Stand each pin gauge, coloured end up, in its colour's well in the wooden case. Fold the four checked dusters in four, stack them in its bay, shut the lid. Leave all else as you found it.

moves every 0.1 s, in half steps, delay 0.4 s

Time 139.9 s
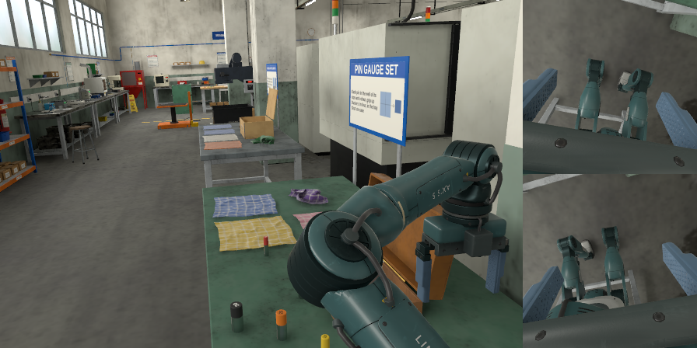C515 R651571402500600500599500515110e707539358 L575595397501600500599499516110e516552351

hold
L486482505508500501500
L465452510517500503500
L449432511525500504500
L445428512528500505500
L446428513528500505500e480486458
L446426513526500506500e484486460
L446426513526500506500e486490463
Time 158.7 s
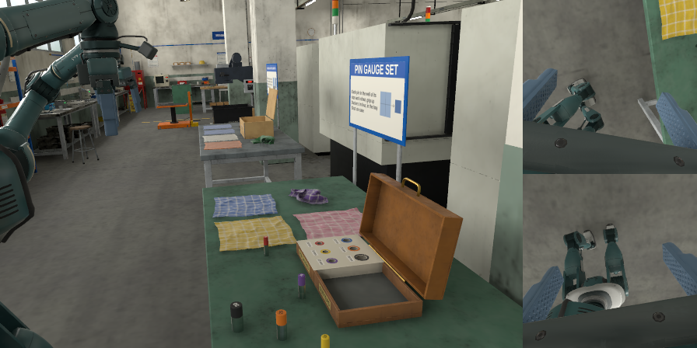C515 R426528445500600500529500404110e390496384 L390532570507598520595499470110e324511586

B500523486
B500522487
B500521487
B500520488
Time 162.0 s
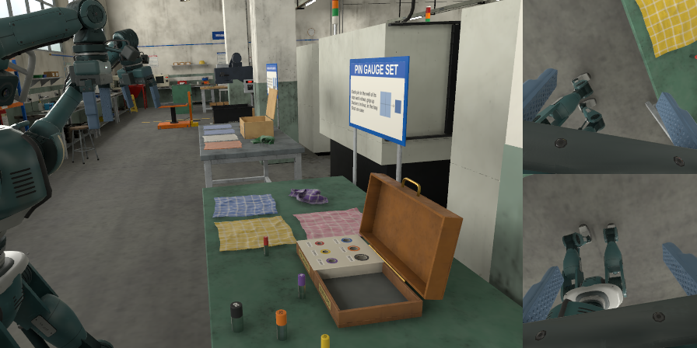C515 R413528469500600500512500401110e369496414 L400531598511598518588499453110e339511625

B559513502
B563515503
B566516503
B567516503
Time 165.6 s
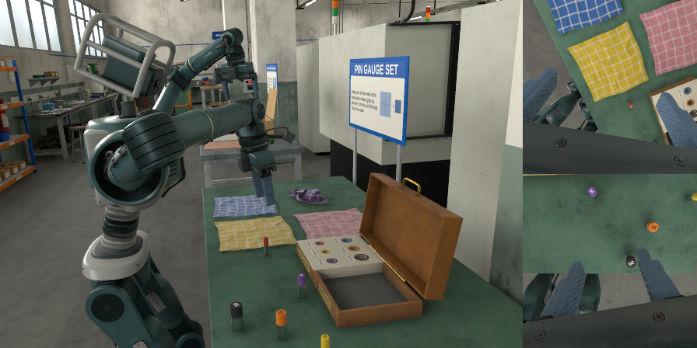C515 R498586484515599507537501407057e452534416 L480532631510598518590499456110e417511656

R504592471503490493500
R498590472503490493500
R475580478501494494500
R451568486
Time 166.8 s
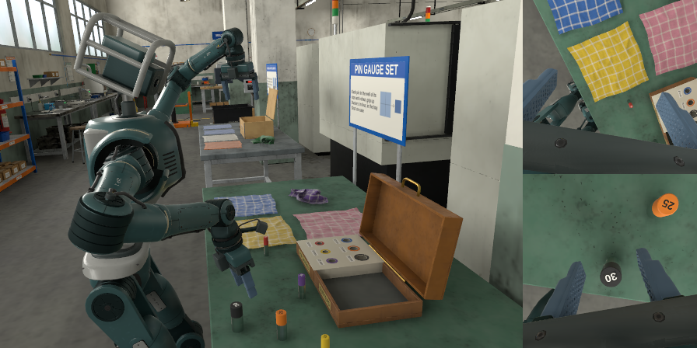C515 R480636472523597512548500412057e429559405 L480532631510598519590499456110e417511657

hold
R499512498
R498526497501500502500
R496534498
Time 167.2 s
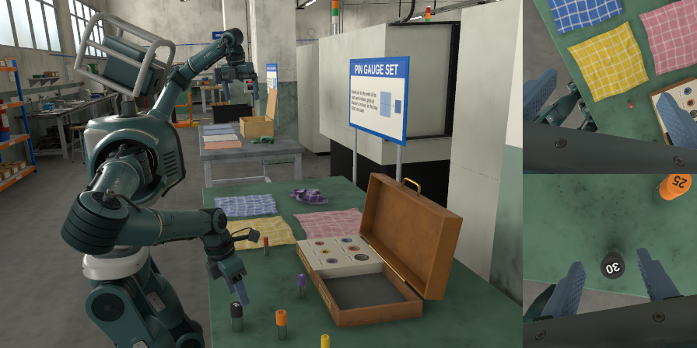C515 R478638472523597512548500412057e429559405 L480532632510598518590499456110e417511657

R497534500
R497534500
R496530498
R498518497
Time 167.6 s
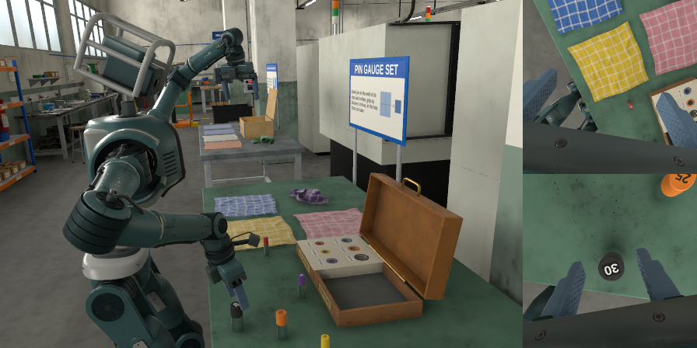C515 R478643471522597513548500412057e431559405 L480532632510598519590499456110e417511657

R500506500
hold
hold
R500500500500500500460
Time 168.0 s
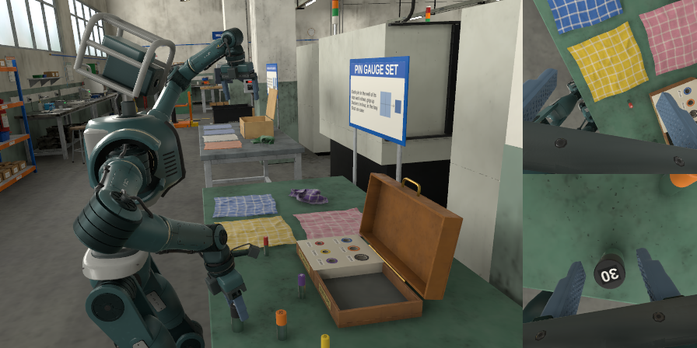C515 R477648471522597513548500412057e434559406 L480532632510598519590499456110e417511657

R500500500500500500460
R500500500500500500460
R500500500500500500460
R500500500500500500460
hold
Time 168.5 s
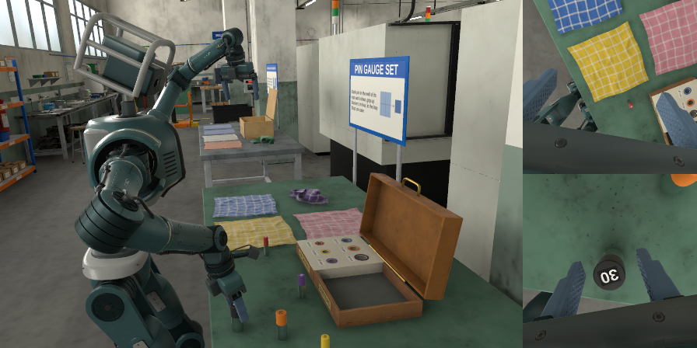C515 R477648471522597513548500412053e434559406 L480532632510598519590499456110e417511657

hold
hold
hold
hold
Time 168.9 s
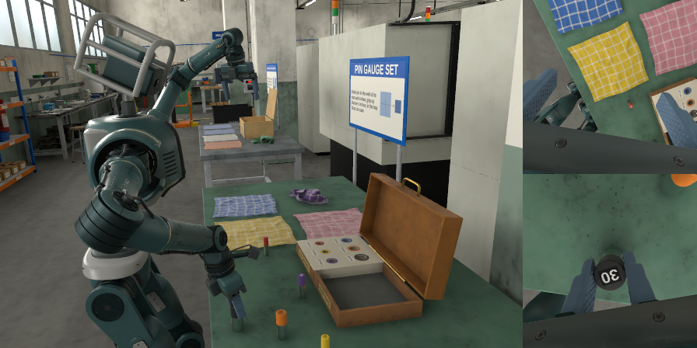C515 R477649471522597513548500412030e434559406 L480532632510598518590499456110e417511657

R500486500
R503472500
R507462503
R510458503
R522450511
R537442518500502500500
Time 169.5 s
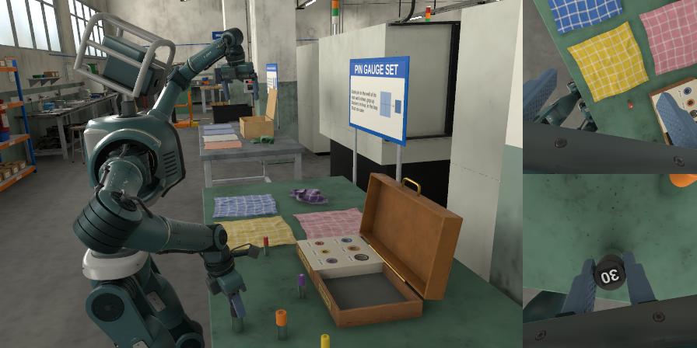C515 R478645471522597513548500412029e433559406 L480532631510598519590499456110e417511657

R548436523
R549436524500504500500
R547436526
R548440527
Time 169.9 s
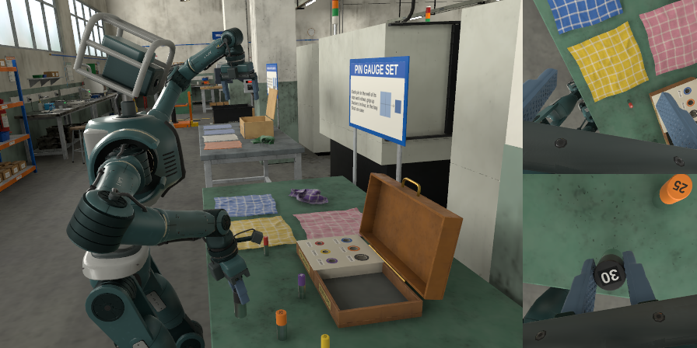C515 R482636473522597512548500412029e433559406 L480532631510598519590499456110e417511657

R560458541499504498500e573490527 Le500500500
R573478556e596488543
R579490567502504499500
R581488568502504499500
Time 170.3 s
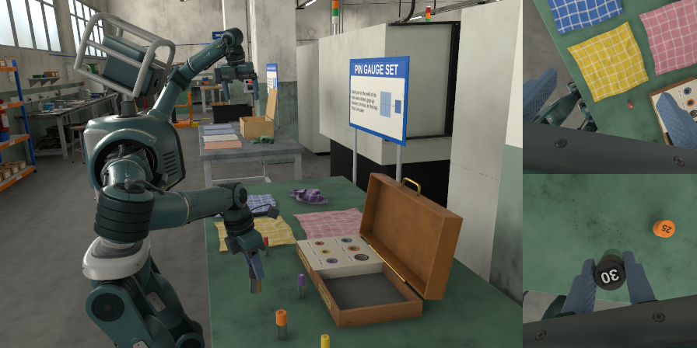C515 R494621479522597512546500411029e443556408 L480532631510598519590499456110e417511657

R577488565502504499500
R577488565500504500500
R577488565500504500500
R577490565500504500500
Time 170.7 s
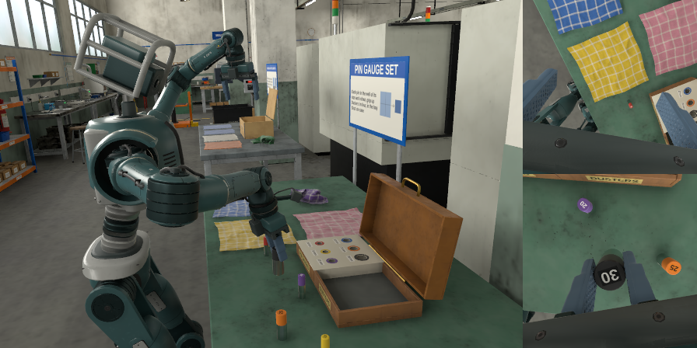C515 R509619491523597511543500410029e464553419 L480532632510598519590499456110e417511656

R579488564502504499500
R579488564500504497500
R579488564500506497500e546492580
R579488564
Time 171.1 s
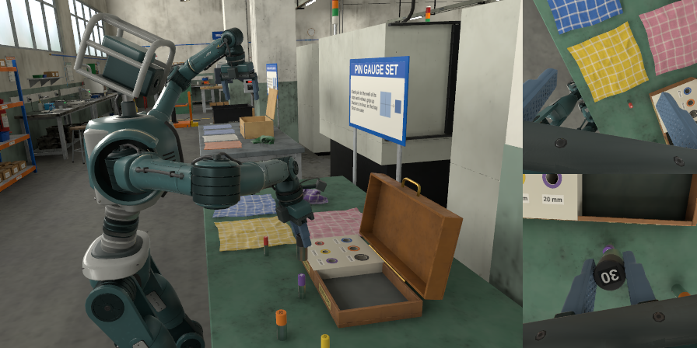C515 R526617504523597510540500408029e479552433 L480532632510598519590499456110e417511656

R579488564500504500500
R579490564500504500500
R579488564499504498500
R578488563500504497500
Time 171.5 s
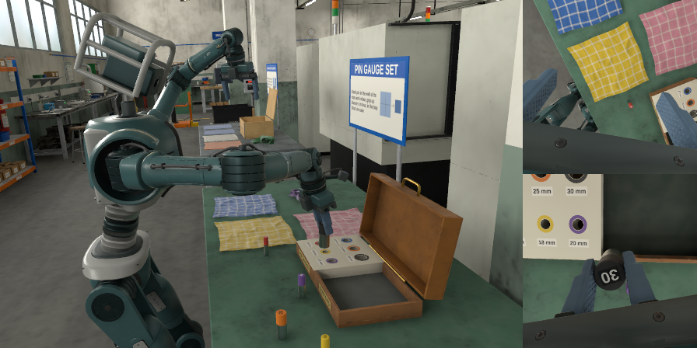C515 R543615518524597510537500407029e490551451 L480532632510598519590499456110e417511657

R571490556500504497500
R563492549
R552492539499502498500
R529496521
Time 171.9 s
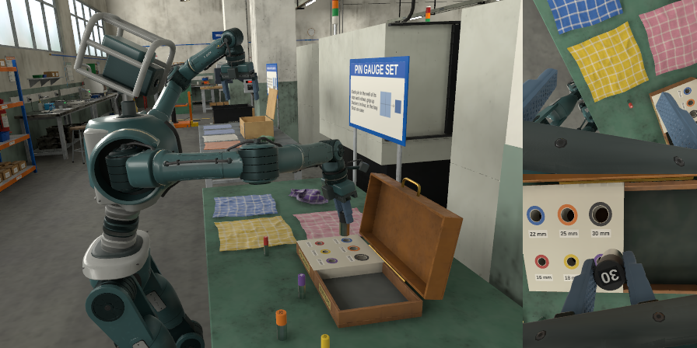C515 R562613533524597509534501406029e496553472 L480532632510598519590499456110e417511657

hold
R504496495
hold
hold
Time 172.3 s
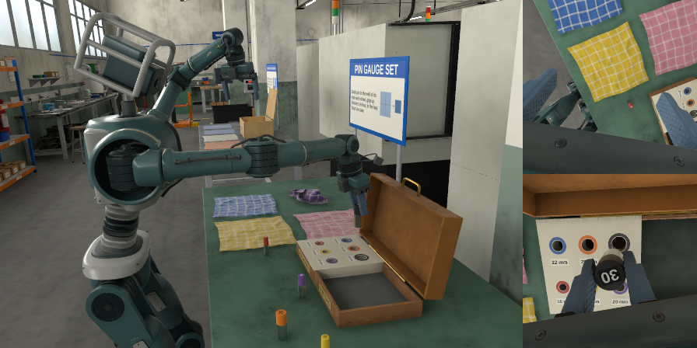C515 R570612540524597508533500406029e496555492 L480532632510598519590499456110e417511657

R500500500 L500502500
R499510498e500510497 L500512500e499512498
R499528498e500528497 L500528500e499528498
R500544500e500542500 L500544500e498542501
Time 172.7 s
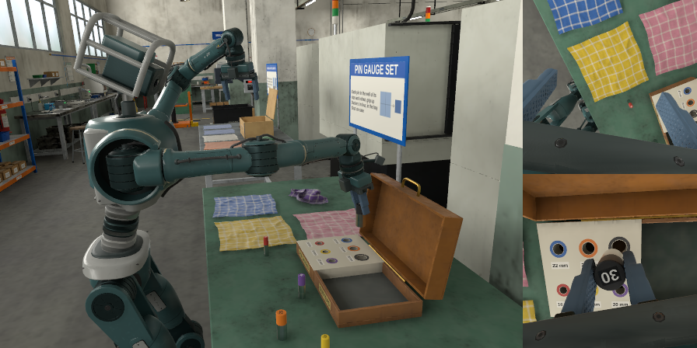C515 R570612540524597508533500406029e496555492 L480532632510598518590499456110e417511657

R500552500e500546500 L500552500e498548504
R500550500e500546500 L498552501e500548503
R500544500e500544500 L498546501e500546500
R500536500e500542500 L500540500e500542497
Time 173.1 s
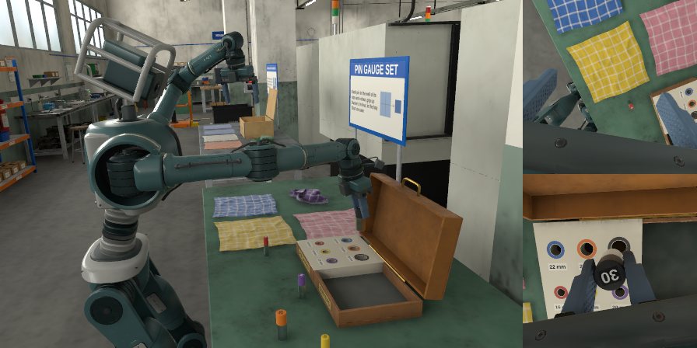C515 R570620540524597508533500406029e496560492 L480539631510598519590499456110e417516657

R500526500e500536497 L500528500e501536494
L499512498
hold
hold
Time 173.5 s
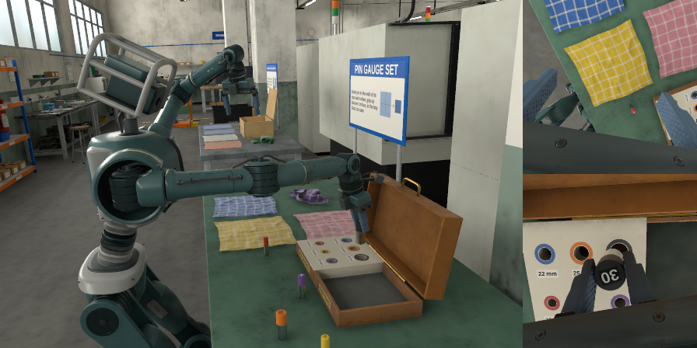C515 R570629540524597508533500406029e496570492 L480548632510598518590499456110e416526657

hold
hold
R499514496
R501526492
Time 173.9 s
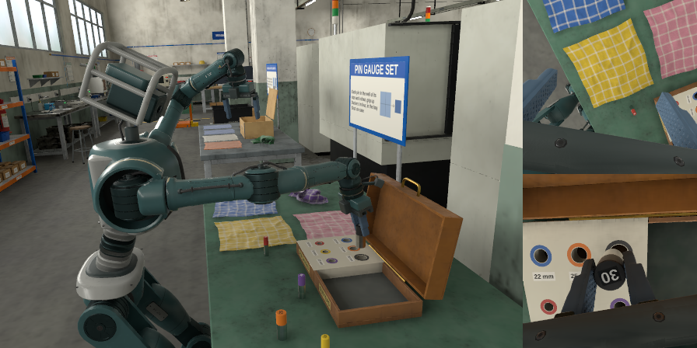C515 R570629540524597508533500406029e496572492 L480549631510598519590499456110e417528656

R502534489
R503530490
R501518494
hold
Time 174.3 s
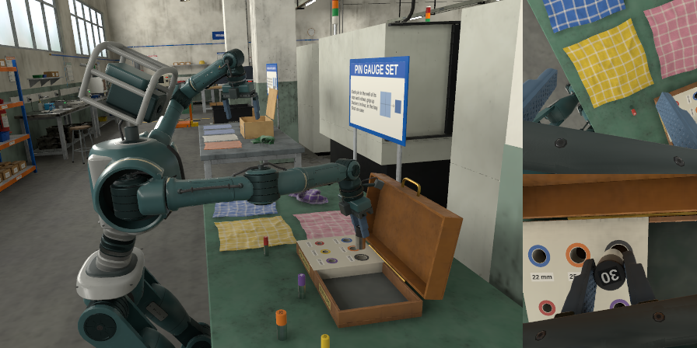C515 R571633539524597508533500406029e496574491 L480549631510598519590499456110e416528656

hold
hold
hold
hold
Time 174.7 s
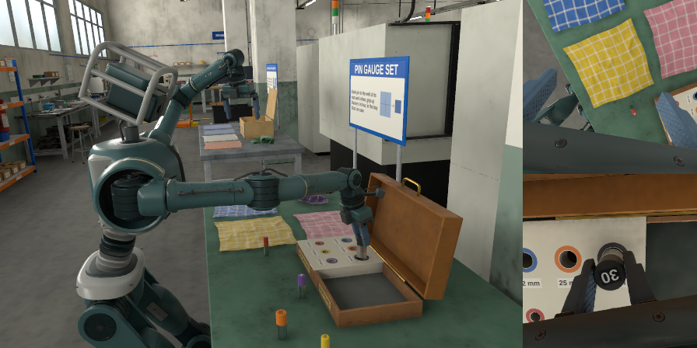C515 R571637537524597508533500406029e496576491 L480549631510598519590499456110e417528656

R499500498
R499502498
R499504498
R500506500
R500508500
R500508500
R500510500
R500510500
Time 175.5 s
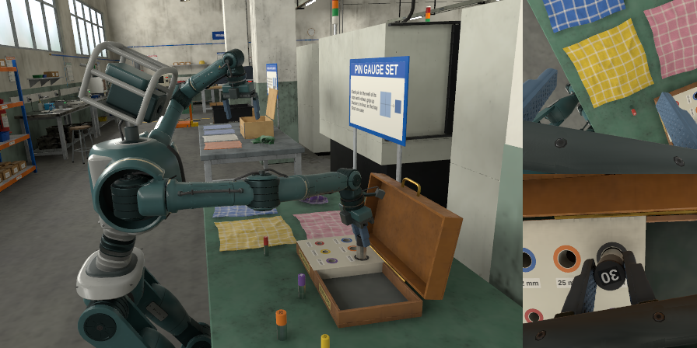C515 R571638537524597508533500406029e496576491 L480549631510598519590499456110e417528656

R500510500
R500508500
R500510500
R498510501
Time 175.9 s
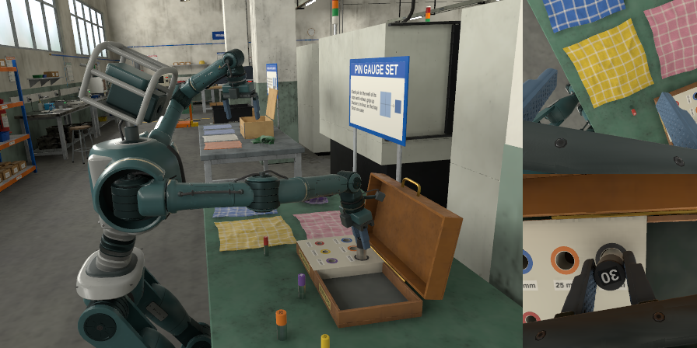C515 R571640537524597508533500406029e496578491 L480549631510598519590499456110e416528656

R498510501
R500510500
R500510500
R500510500
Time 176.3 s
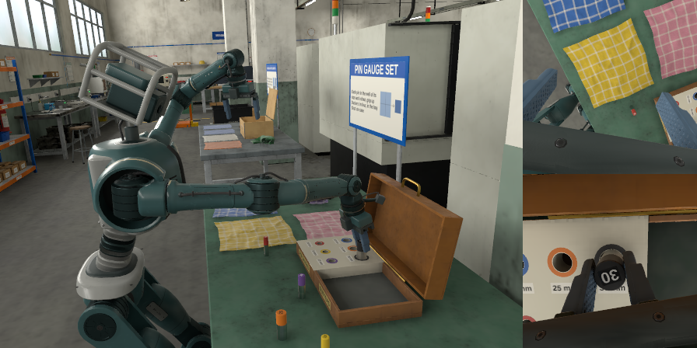C515 R571642537524597508533500406029e495579492 L480549631510598519590499456110e416528656

R500510500
R500510500
R500510500
R500512500
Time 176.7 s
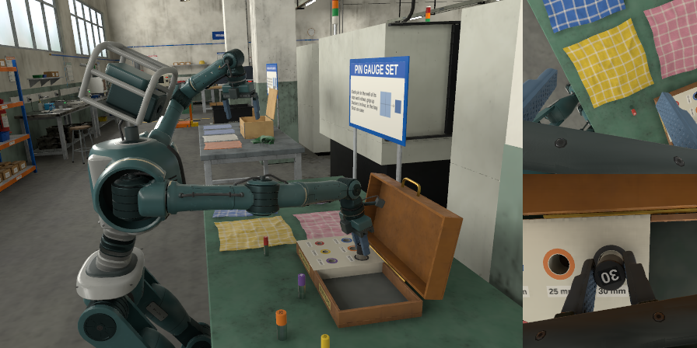C515 R571645537524597508533500406029e495580492 L480549631510598519590499456110e417528656

R500500500
hold
hold
hold
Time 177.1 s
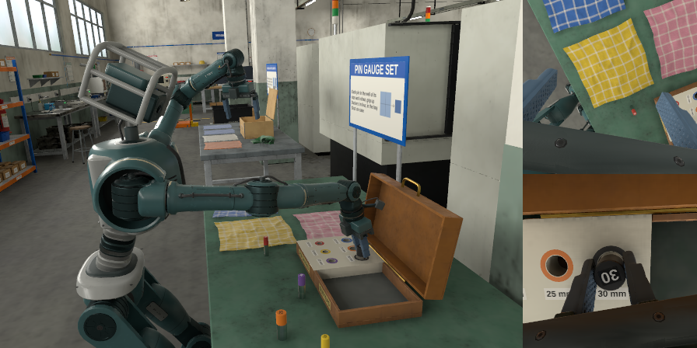C515 R571646537525597508533499406029e495581493 L479549631510598519590499456110e416528656

hold
hold
R500500500501500502516
hold
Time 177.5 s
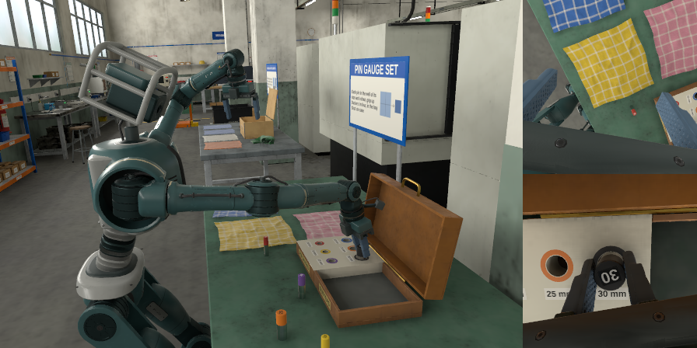C515 R571646537525597508533500406029e495581493 L480549631510598518590499456110e417528656

hold
hold
hold
hold
R497458500499502498500
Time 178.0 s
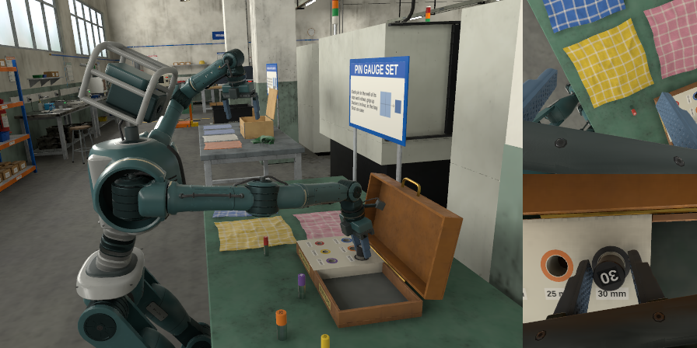C515 R571646537524597509533500406045e495581493 L480549631510598519590499456110e417528656

R494420495
R481430472499502496500
R463472450
R452494431500502497500
R443494422502504496500
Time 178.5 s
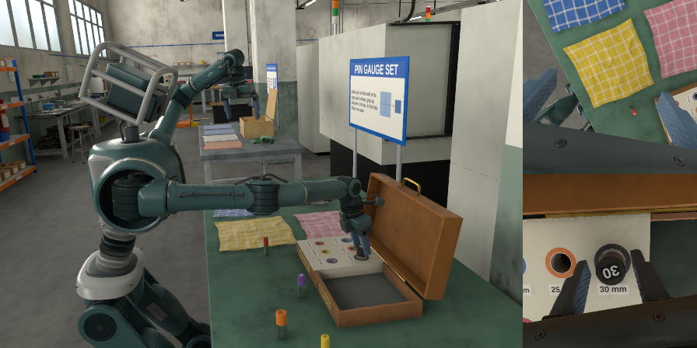C515 R570638537525597508532499405045e496576490 L480549632510598518590499456110e417528656

R435494418502504496500
R434494417502504496500
R436494415
R436494415500504497500
